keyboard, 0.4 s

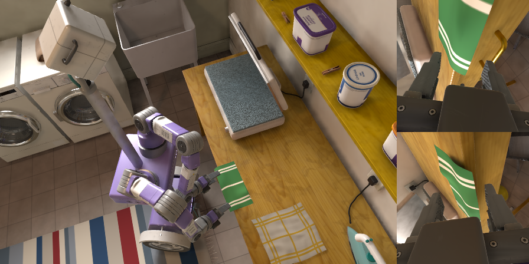R -66 1492 492, 63 50 59, -51 84 -17, 62. L -110 1520 682, 66 46 59, -46 87 -16, 62. Camera 1529, -11 84 54, 99 13 0

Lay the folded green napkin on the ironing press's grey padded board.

R> d22 f35 w19 i2 l7 L> d18 f18 w6 i1 l4
